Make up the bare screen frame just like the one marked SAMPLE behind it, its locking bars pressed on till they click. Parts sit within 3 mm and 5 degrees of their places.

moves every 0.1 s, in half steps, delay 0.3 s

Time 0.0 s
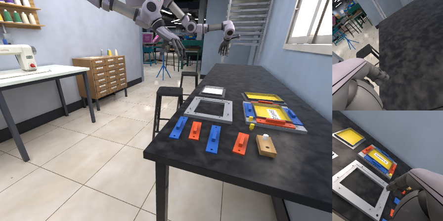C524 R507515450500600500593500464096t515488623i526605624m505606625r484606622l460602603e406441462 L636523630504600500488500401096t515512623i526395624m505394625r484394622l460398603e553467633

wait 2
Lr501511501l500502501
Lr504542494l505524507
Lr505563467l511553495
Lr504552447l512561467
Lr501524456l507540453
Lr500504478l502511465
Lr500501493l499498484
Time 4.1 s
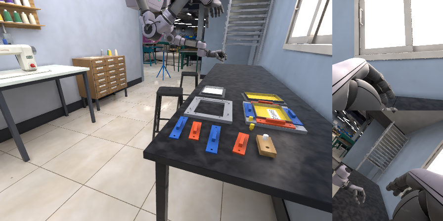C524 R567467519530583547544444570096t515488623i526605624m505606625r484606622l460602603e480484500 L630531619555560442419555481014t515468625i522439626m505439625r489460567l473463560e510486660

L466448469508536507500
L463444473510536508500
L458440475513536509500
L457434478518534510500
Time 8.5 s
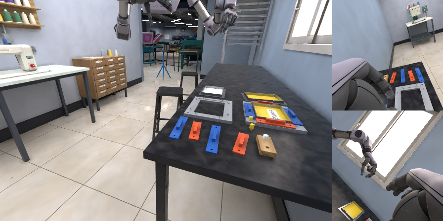C524 R491467485556583502583444503096t515488623i526605624m505606625r484606622l460602603e427484546 L582480511470594481501520598014t515468625i522439626m505439625r489460567l473463560e599471619

hold
hold
hold
R500502500
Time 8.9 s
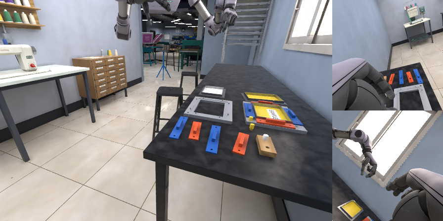C524 R490467485556583501583444502096t515488623i526605624m505606625r484606622l460602603e427484547 L582480509470594482502520598014t515468625i522439626m505439625r489460567l473463560e600471618

R500506500e500506500 L500506500e500506500
R500516500e500518500 L500518500e500518500
R500528500e500528500 L500528500e500528500
R500536500e500536500 L500536500e500536500
R500546500e501542502 L500546500e496544502
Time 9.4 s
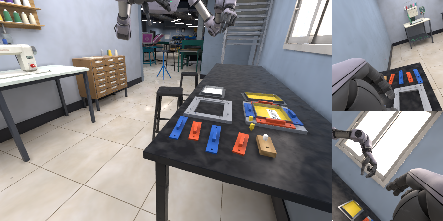C524 R490467485556583501583444502096t515488623i526605624m505606625r484606622l460602603e427484547 L582480509470594482502520598014t515468625i522439626m505439625r489460567l473463560e600472618

R500552500e500544504 L500554500e492548501
R500550500e500544504 L500550500e494546501
R500542500e500540500 L500540500e500540500
R500542500e500542500 L500540500e502542499
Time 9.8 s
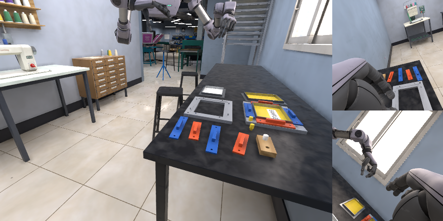C524 R490475485556583501583444502096t515488623i526605624m505606625r484606622l460602603e427491547 L582488509470594482502520598014t515468625i522439626m505439625r489460567l473463560e599479618

R500542500e500542500 L500542500e500542500
R500540500e500542500 L500540500e502542499
R500540500e500542500 L500540500e502540499
R500544500e500544500 L500544500e500544500
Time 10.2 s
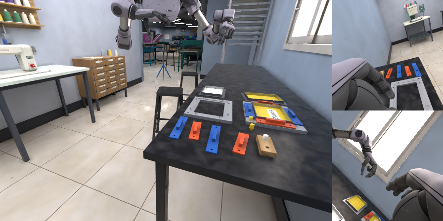C524 R490485485556583501583444502096t515488623i526605624m505606625r484606622l460602603e427500548 L582498509470594482502520598014t515468625i522439626m505439625r489460567l473463560e599489618

R498542501e500544500 L500542500e500544500
R500542500e500542500 L500542500e500542500
R500540500e500542500 L500538500e502540499
R500540500e500542500 L500540500e500540500
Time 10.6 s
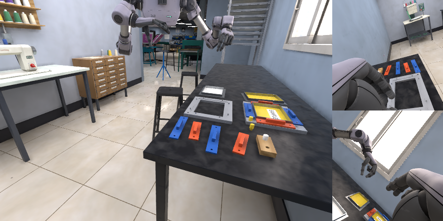C524 R490494485556583501583444502096t515488623i526605624m505606625r484606622l460602603e427510548 L582507509470594482502520598014t515468625i522439626m505439625r489460567l473463560e599498618

R500542500e500542500 L500542500e500542500
R500540500e500540500 L500540500e500542500
R500542500e500542500 L500542500e500542500
R500542500e500542500 L500542500e500544500
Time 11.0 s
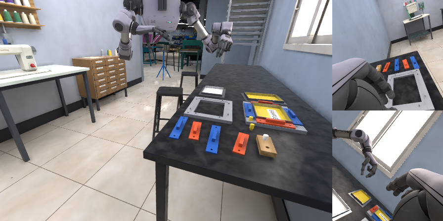C524 R490503485556583501583444502096t515488623i526605624m505606625r484606622l460602603e427519548 L582516509470594482502520598014t515468625i522439626m505439625r489460567l473463560e599507618

R500542500e500542500 L500542500e500542500
R500542500e500542500 L500542500e500542500
R500540500e499542498 L500540500e502542499
R500532500e500540496 L500532500e506536499
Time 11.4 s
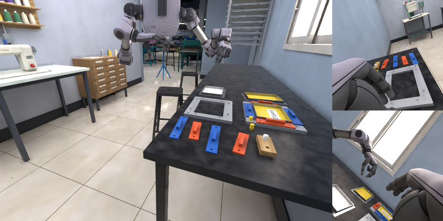C524 R490512485556583501583444502096t515488623i526605624m505606625r484606622l460602603e427527548 L582525509470594482502520598014t515468625i522439626m505439625r489460567l473463560e599516618

R500524500e499534494 L500524500e508530499
R500512500e500518496 L500512500e504516498
hold
hold
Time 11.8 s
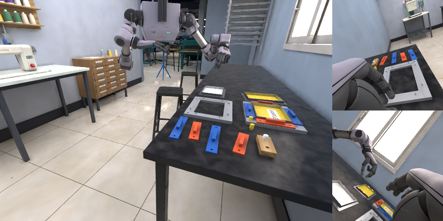C524 R490520485556583501583444502096t515488623i526605624m505606625r484606622l460602603e427536547 L582533509470594482502520598014t515468625i522439626m505439625r489460567l473463560e599524618

hold
hold
hold
L523506498499502498500
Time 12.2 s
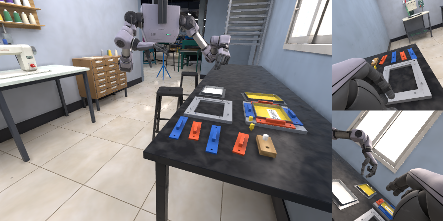C524 R490522485556583501583444502096t515488623i526605624m505606625r484606622l460602603e427539547 L582534509470594482502520598014t515468625i522439626m505439625r489460567l473463560e600526618

L550514499498502495500
L579520499497504493500
L591524498496506491500
L599526497493506490500
L604526497493504490500
